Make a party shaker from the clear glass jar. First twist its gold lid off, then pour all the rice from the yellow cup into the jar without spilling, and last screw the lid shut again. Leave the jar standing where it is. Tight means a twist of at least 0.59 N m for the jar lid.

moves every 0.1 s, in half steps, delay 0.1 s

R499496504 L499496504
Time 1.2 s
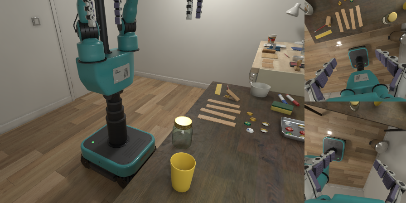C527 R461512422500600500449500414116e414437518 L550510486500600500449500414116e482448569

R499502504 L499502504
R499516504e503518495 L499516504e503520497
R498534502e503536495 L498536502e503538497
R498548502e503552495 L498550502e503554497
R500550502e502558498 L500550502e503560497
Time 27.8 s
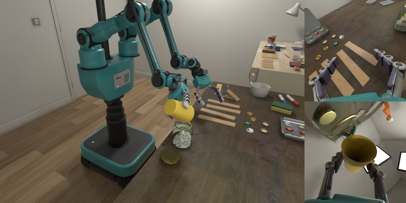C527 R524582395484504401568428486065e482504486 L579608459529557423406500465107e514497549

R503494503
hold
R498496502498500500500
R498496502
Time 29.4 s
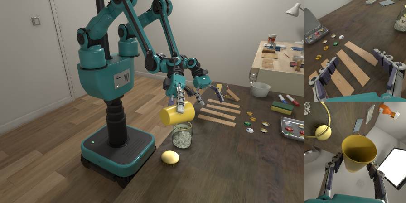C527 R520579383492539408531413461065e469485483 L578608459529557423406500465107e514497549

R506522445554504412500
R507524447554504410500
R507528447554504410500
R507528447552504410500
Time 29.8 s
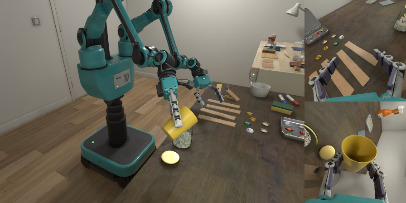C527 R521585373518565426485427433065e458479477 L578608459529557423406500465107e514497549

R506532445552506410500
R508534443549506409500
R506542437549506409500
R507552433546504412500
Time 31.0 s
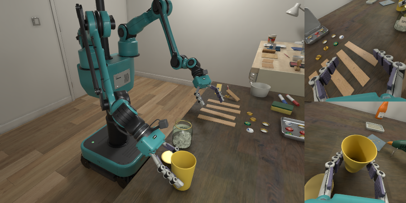C527 R523612350571554455446500416065e446512448 L578608459529557423406500465107e514497549

hold
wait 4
R502496502
hold
hold
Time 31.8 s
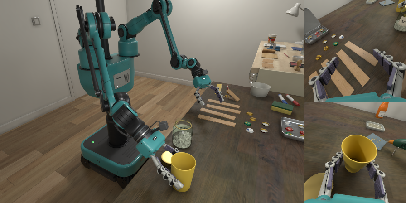C527 R523613350571555455446500416065e446513448 L578608459529557423406500465107e514497549

hold
hold
R498496502500500500531
hold
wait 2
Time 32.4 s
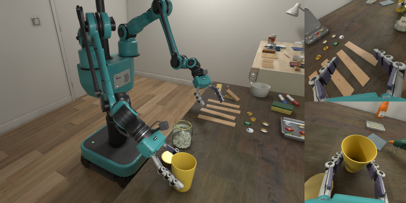C527 R524613350571555455446500416065e446514448 L578608459529557423406500465107e514497549

hold
hold
R495494505
R488492511
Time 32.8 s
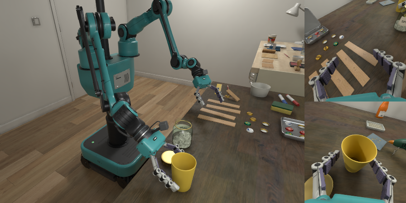C527 R524614350571555455446500416096e446514448 L578608459529557423406500465107e514497549

R470486521
R449478536
R433474548503486505500
R426474556508462519500
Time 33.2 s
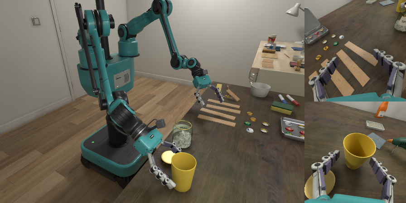C527 R520612353571555455446500416096e445510449 L578608459529557423406500465107e514497549

R431474559513436530500
R440476561513416540500
R451478562510406545500
R459478565504402546500
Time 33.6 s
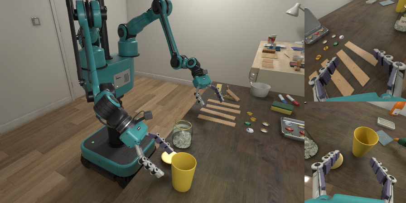C527 R509609361572566477470499405096e437503448 L578608459529557423406500465107e514497549

R467478565498400548497
R476480565493400549497
R488482564486400548500
R498486562481400545500
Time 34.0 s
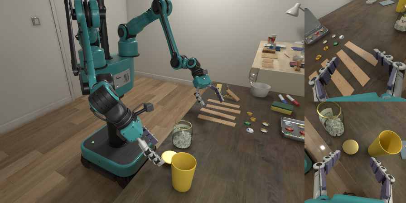C527 R504607371555583512523498403093e438503448 L578608459529557423406500465107e514497549

R511488557475402543500
R526492550470402538500
R540494534464402533497
R553494515461404527500
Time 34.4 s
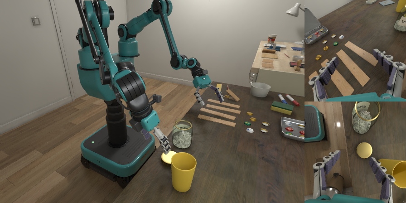C527 R505606379524594522570498428093e446503452 L578608459529557423406500465107e514497549

R556494495462412521500
R553494482465426516500
R544496476472444510500
R532496478480462504500
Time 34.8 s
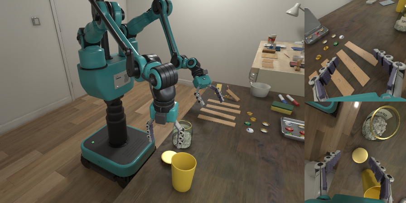C527 R513606380504600509596499471090e456504457 L578608459529557423406500465107e514497549

R521496485488476503500
hold
hold
hold
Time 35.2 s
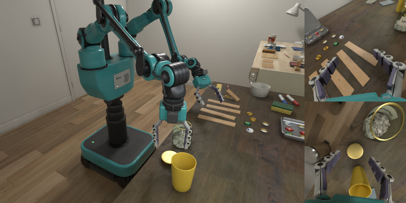C527 R517606377500600501599500488090e459507458 L578608459529557423406500465107e514497549

hold
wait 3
R497496503
hold
hold
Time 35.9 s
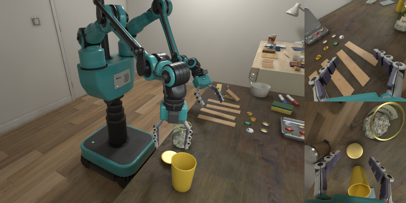C527 R517606377500600500599500489090e459507458 L578608459529557423406500465107e514497549

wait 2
R498504502
R498516502
R498538502
R498554500500500498495
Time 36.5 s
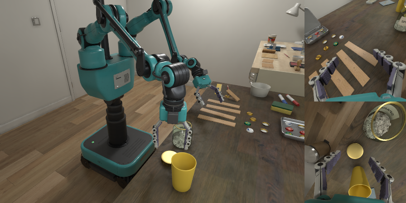C527 R517607377500600500599500489090e459507458 L578608459529557423406500465107e514497549

R498556500
R498550502498500500493
R498538502
R499528504
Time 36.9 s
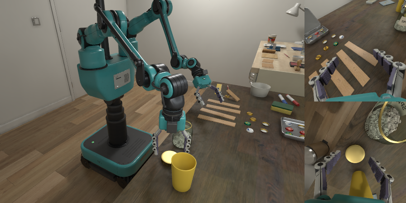C527 R517615376501600500599499489090e459512456 L578608459529557423406500465107e514497549

R500516502500500500500
hold
hold
R498496502500500500471
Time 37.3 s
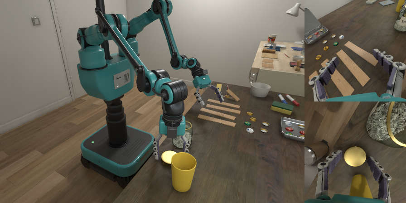C527 R517620377500600500599500489083e460515456 L578608459529557423406500465107e514497549

hold
hold
hold
hold
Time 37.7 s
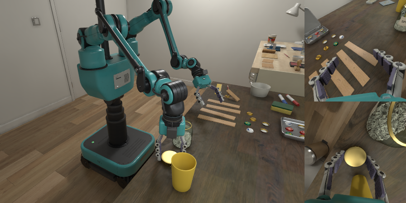C527 R517620377500600500599500489066e460515456 L578608459529557423406500465107e514497549

hold
R498486502 L491494496
R498472502 L481492488
R501450504 L459488474498500500500
R501430504 L437484459496500499500
R504410507500496500500 L413478442493500497500
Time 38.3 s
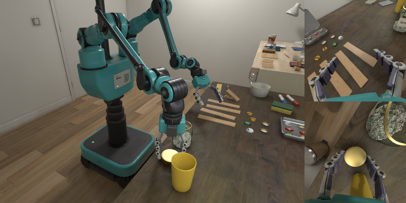C527 R517617377500600500599500489066e460513456 L576607457529557423406500465107e513496548

R505396513500492500500 L392474428491500496500
R509386523500490498500 L377470417489500496500
R515386531500488498500 L369468411487500497500
R525396546500486500500 L367466409487500495500
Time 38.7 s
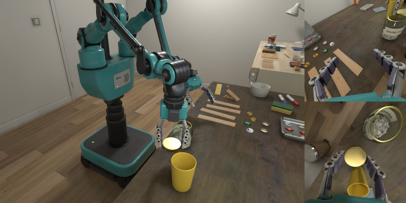C527 R517605377500600500600500491066e458504459 L564605449530554422406500465107e505494542

R534412560500486500500 L367468409487500495500
R541436575500488500500 L367468409487500495500
R548456584500490500500 L373470412487500497500
R545476582500492500500 L393480416489500496500
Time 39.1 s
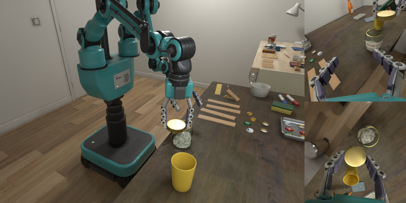C527 R522588386501600500600499499066e458493465 L540600432532548418407500464107e493493534

R543486574500494500500 L419494422
R534494558 L453506437
R524496542 L478510456496502499500
R512496526 L493508477
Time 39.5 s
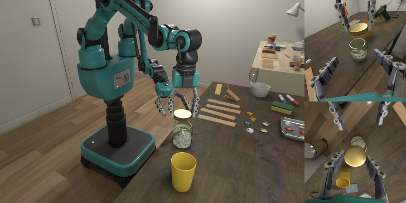C527 R529585397500600500600500503066e461487472 L526598419533543416407500464107e483496529

R505496515
hold
L498496500500500500500
L500496502
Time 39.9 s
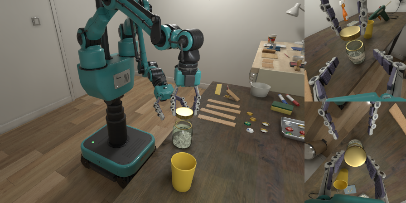C527 R531585401501600500600499503066e461486473 L525600416532542415406500465107e483498527

hold
L502500498
L506508488
L510522471
L518538453
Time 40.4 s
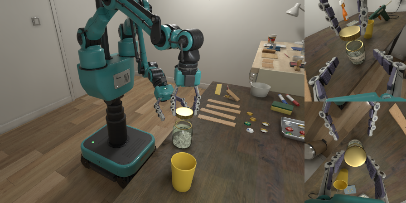C527 R531585401501600500600499503066e461487473 L525600415532542415407500464107e483499527

R500502502 L523550439
R500512502 L524552435
R500522502 L522546444
R498526502 L515534458
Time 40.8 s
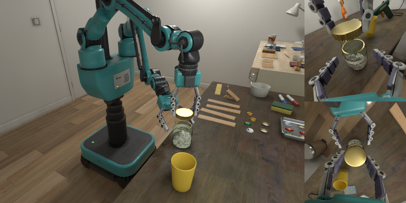C527 R531586400501600500600499503066e461487473 L529608406532542415407500464107e485509523

R498524502 L510522473
hold
L501502496
hold
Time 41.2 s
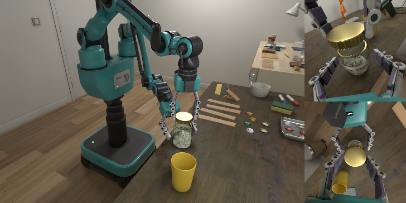C527 R531591400501600500600499503066e462489472 L531613400532542415407500464107e485517522

L498496502500500500460
L498496502500500500460
L498496502500500500460
L500496502500500500466
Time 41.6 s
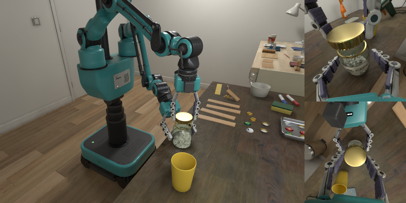C527 R531591400501600500600499503066e462489472 L531613400532543415407500464088e485518521

hold
hold
hold
hold
